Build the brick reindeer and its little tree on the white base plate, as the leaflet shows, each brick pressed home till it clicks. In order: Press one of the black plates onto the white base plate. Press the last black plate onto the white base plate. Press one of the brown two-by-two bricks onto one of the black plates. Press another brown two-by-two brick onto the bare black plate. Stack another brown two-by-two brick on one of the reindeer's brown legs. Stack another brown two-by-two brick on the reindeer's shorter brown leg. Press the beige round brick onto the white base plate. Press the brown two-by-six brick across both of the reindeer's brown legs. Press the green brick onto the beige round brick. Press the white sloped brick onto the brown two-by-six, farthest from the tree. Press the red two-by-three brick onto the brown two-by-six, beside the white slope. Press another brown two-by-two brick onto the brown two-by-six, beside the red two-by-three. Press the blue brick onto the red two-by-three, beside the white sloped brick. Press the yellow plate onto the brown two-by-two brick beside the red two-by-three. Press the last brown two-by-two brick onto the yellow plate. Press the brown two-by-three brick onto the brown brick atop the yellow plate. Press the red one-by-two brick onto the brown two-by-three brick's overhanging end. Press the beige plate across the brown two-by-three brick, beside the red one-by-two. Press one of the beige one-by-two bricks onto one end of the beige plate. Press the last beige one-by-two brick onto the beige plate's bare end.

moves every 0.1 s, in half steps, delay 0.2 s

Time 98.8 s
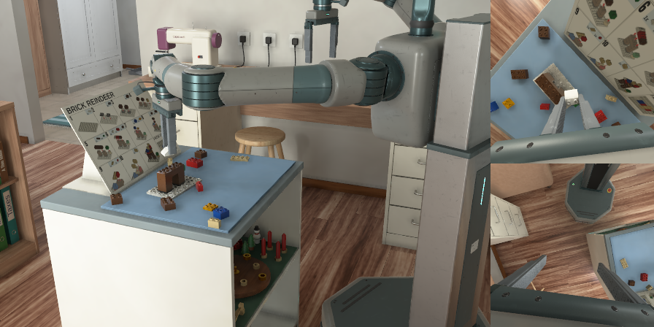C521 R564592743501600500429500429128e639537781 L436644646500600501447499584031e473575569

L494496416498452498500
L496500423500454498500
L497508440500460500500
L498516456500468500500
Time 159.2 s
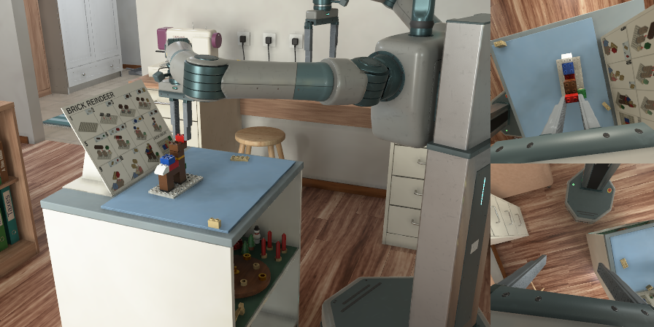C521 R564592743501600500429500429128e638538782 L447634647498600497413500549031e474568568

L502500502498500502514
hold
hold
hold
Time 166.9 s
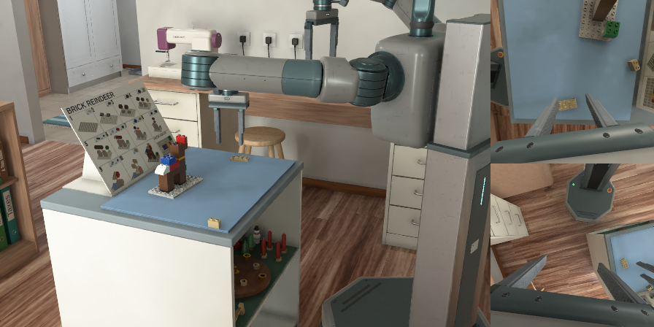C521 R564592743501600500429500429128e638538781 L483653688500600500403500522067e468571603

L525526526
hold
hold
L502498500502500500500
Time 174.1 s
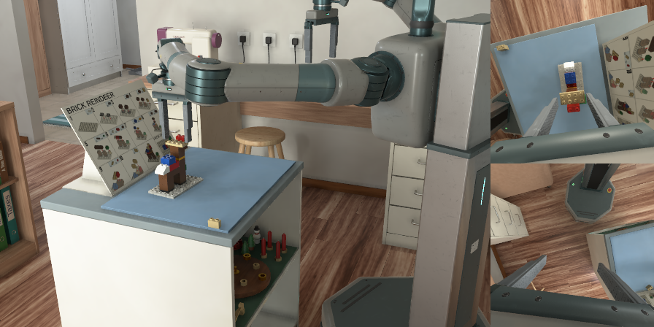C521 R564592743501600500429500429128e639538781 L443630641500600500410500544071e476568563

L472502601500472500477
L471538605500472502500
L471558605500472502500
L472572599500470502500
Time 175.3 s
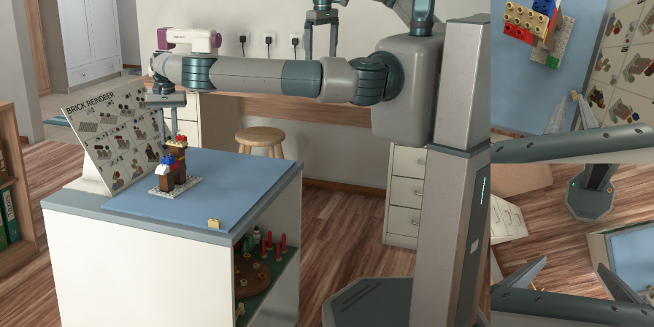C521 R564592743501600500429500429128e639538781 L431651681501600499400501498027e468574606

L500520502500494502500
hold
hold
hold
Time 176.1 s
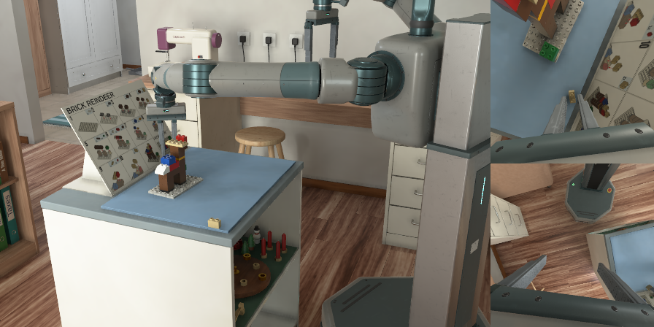C521 R564592743501600500429500429128e639537781 L430661684500600500401500488027e468578609

L504536501
L502522502
L502510500
hold
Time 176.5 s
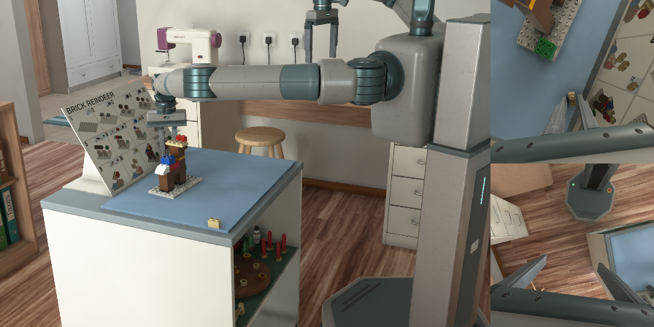C521 R564592743501600500429500429128e639538781 L430667684501600500401500489027e468581610

L502498500500500502473
hold
hold
hold
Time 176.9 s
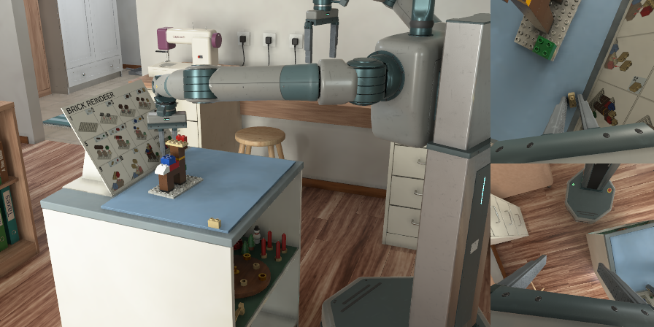C521 R564592743501600500429500429128e639537781 L430668684500600500401500489015e468582610

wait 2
L504470499500508500500
L504438497500514500500
L504400491500522500500e500452490
L509378480500524500500
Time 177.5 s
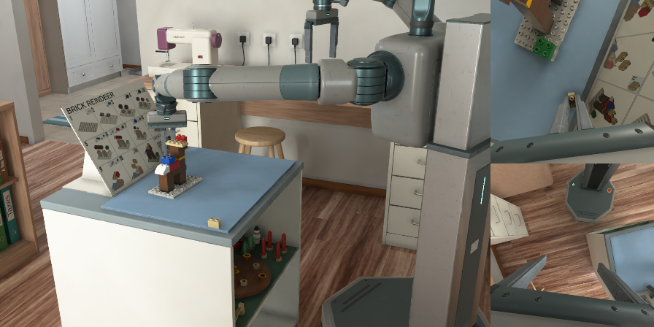C521 R564592743501600500429500429128e639537781 L430664684500600500400500493015e468580609

L515370463500528500500
L525372447500528498500
L531384427500528498500
L537394414498528498500e509458415
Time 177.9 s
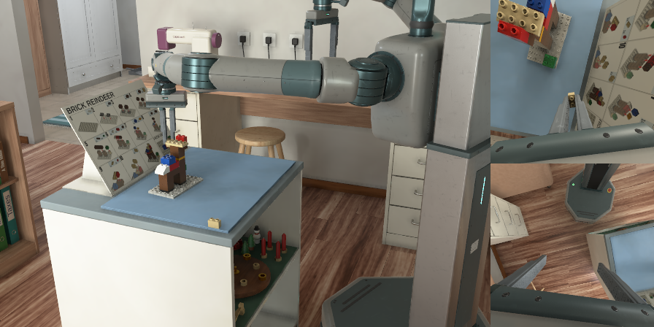C521 R564592743501600500429500429128e639538781 L432644679499600501400499508015e469571601

L542408399498528498500e512466402
L547422390498530498500e517476395
L549438381500530498500e522490386
L550454377500530498500
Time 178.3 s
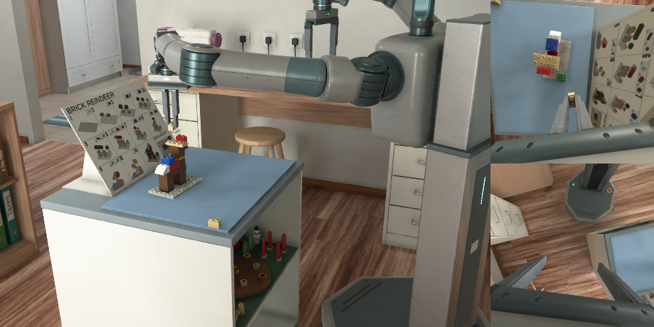C521 R564592743501600500429500429128e639538781 L437629666499600500402499522015e470565589

L551476379498528498500
L547500390498528498500
L537522416498524498500
L526536444498520498500
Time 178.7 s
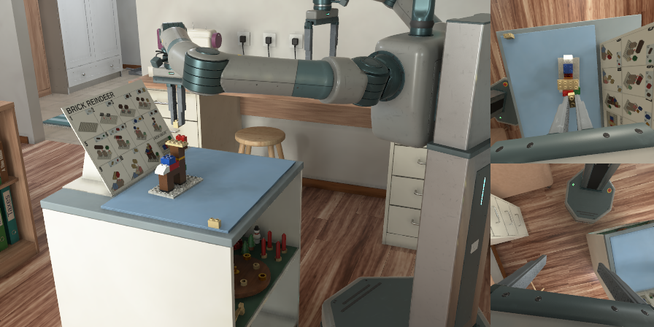C521 R564592743501600500429500429128e639538781 L445622646499600501408499538015e474565568

L515538471
L508530488
L504516497500502500500
L502506500
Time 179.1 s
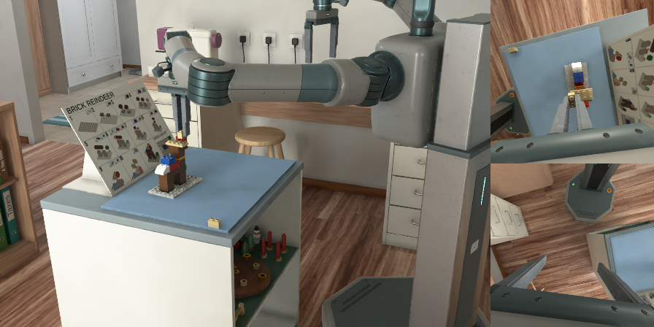C521 R564592743501600500429500429128e639538781 L449629637500600500412500548015e478570557

hold
hold
hold
L503500506
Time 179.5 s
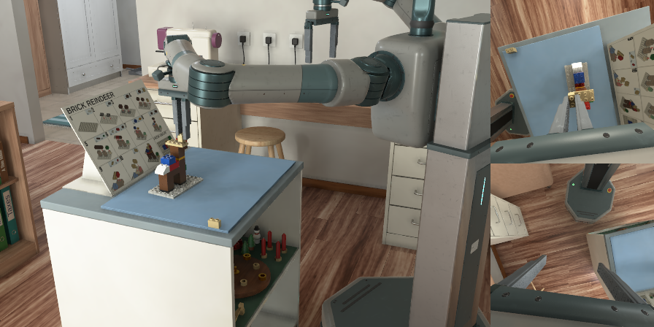C521 R564592743501600500429500429128e639538781 L449630636500600500412500548015e478570557

L502504510
L502506510
L501508506
L502508502
L502508500
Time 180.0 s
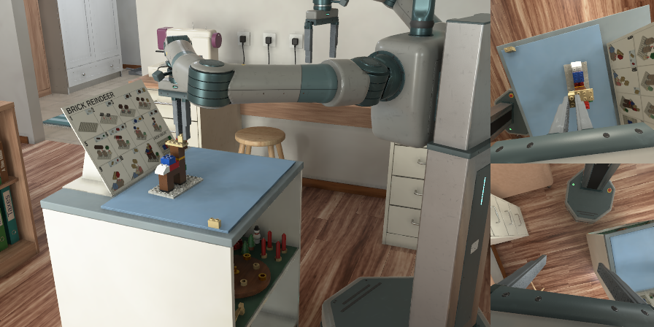C521 R564592743501600500429500429128e639538781 L449631638500600500412500548015e478570558

L504508499
L502508500
L502508500
hold
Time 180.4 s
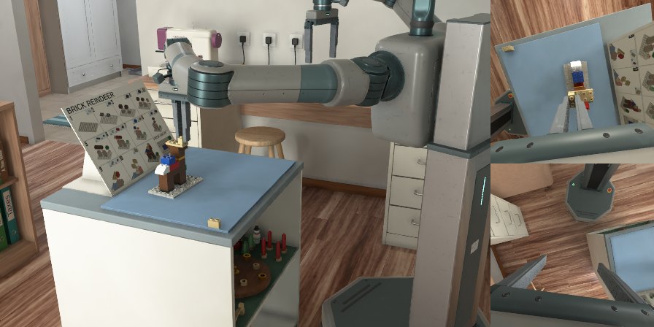C521 R564592743501600500429500429128e639538781 L449632638500600500412500548015e478571558

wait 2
L502508500
L502512500
L502514500
hold
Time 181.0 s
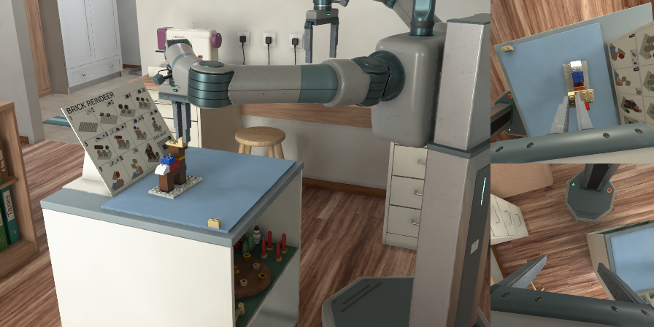C521 R564592743500600500429500429128e638538781 L449633638500600500412500548015e477571558

L502514500
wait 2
L502506500
L502500500500500498510
L504498499500500498509
hold
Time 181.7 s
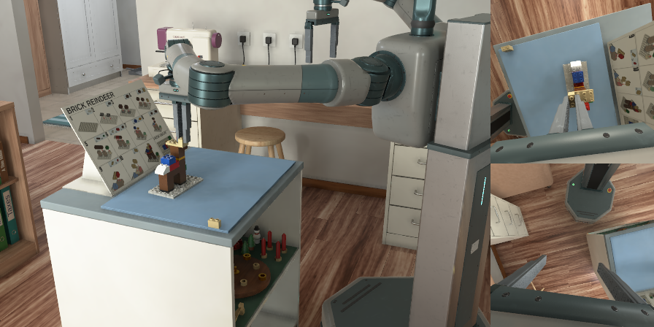C521 R564592743500600500429500429128e638538781 L449633638499600500412500548015e477571558

hold
L504490499
L502476500500490502500
L502456500500478502500e499482506
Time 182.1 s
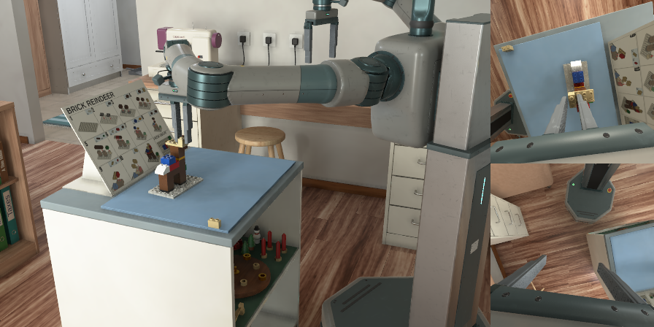C521 R564592743501600500429500429128e638538781 L449633638500600500412500548025e477571558

L504434497500466500500e499474508
L508422490500460500500e502474502
L516436466500456500500e512486477
L526464440500454500500
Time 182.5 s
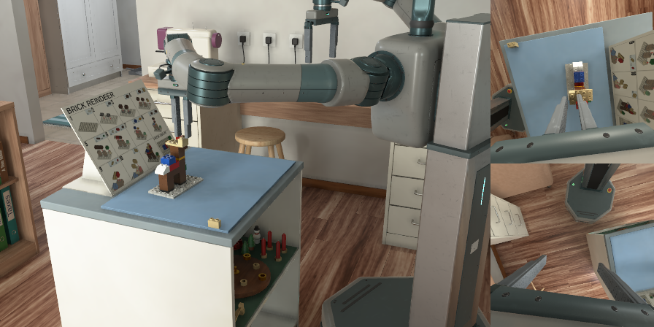C521 R564592743501600500429500429128e639538781 L449627638500600500408500539024e478569558

L532498421500454500500
L533518417500454500500
L533532417500454500500
L534538418500454498500
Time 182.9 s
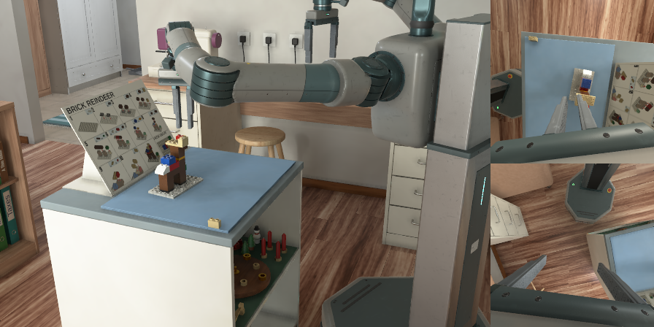C521 R564592743501600500429500429128e638538781 L453621628500600500401500511024e483570548

L534542420500454498500
L534544420500454498500
L532546421498454500500
L532548421498454500500
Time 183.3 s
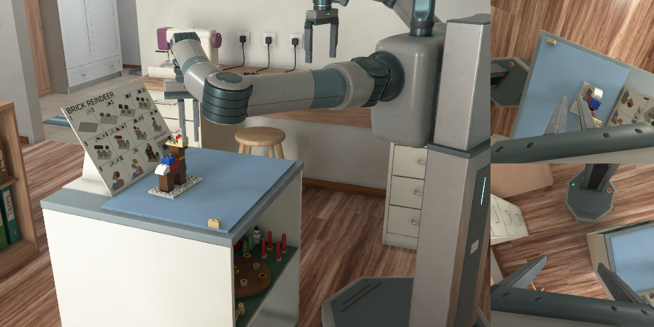C521 R564592743501600500429500429128e639538781 L457626616500600501401500487024e489575538

L532548423500454500500
L532550423500454500500
L532550423500452500500e563536444
L531552425500454500500
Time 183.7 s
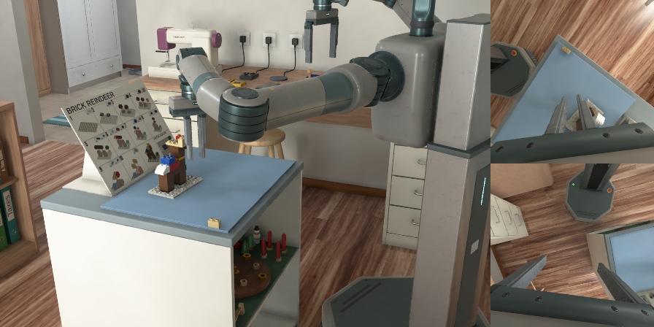C521 R564592743501600500429500429128e639538781 L462635603499600500408500461024e498581527

L531552427500454498500
L531554425500454498503
L531554425500454500500
L529554427500454500500e569526457
